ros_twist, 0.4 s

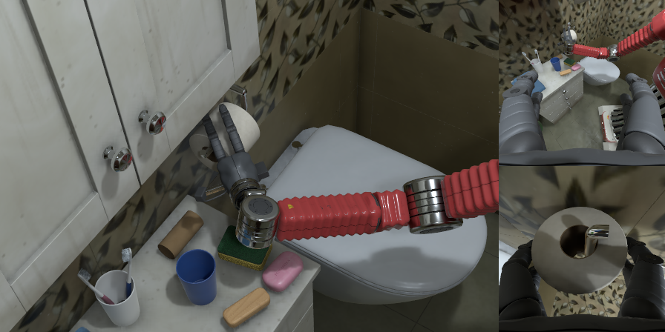R 587 -618 362, 11 -98 -17, 14 -15 98, 123, tips 18 -70 147, 18 69 147, -18 70 147, -18 -70 147. L 471 88 606, 0 -90 -43, -100 2 -5, 126, tips 18 74 147, 18 -74 147, -18 -74 147, -18 74 147. Camera 638 432 1614, -6 -61 -79, -98 18 -7

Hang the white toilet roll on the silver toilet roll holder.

right_twist: {linear: {x: -0.015, y: 0.114, z: 0.022}, angular: {x: 0.00, y: 0.00, z: 0.00}}
right_gripper: {position: 0.123}
right_thumb: {thumb_x: 0.000, thumb_y: 0.000, thumb_z: 0.000}
right_index: {index_x: 0.000, index_y: 0.000, index_z: 0.000}
right_middle: {middle_x: 0.000, middle_y: 0.000, middle_z: 0.000}
right_ring: {ring_x: 0.000, ring_y: 0.000, ring_z: 0.000}
left_twist: {linear: {x: 0.000, y: 0.000, z: 0.000}, angular: {x: 0.00, y: 0.00, z: 0.00}}
left_gripper: {position: 0.126}
left_thumb: {thumb_x: 0.000, thumb_y: 0.000, thumb_z: 0.000}
left_index: {index_x: 0.000, index_y: 0.000, index_z: 0.000}
left_middle: {middle_x: 0.000, middle_y: 0.000, middle_z: 0.000}
left_ring: {ring_x: 0.000, ring_y: 0.000, ring_z: 0.000}
